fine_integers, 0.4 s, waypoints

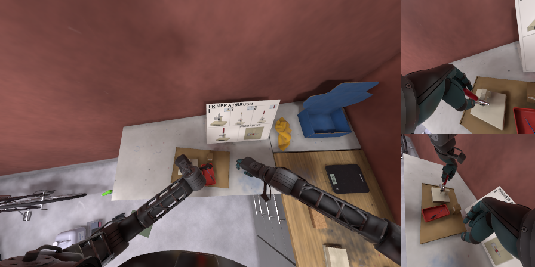R 333 -191 229, 0 1 -100, 64 77 1, 22, tips 15 29 125, 24 65 126, 6 65 125, -10 41 66. L 343 98 161, 0 0 -100, -69 -72 0, 23, tips 15 -28 124, 24 -65 125, 7 -66 125, -10 -40 66. Base. Head 6 69. Camera 216 6 971, 36 4 -93, 11 -99 0
33340,-19114,22864,-10752,-29496,-115,2183,1500,2853,12464,2382,6527,12566,605,6545,12527,-1040,4060,6558,34262,9810,16093,29120,-11709,-8,2263,1475,-2777,12438,2353,-6499,12519,661,-6581,12506,-986,-4045,6580,0,0,0,1061,11992

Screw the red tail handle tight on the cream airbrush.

33367,-19105,22880,-10752,-29500,-122,2197,1496,2847,12464,2383,6522,12567,607,6603,12539,-1041,4059,6567,34279,9805,16104,29469,-10786,25,1612,1475,-3277,12438,2353,-6099,12519,661,-6081,12506,-986,-4035,6563,2,19,-1,1064,11991
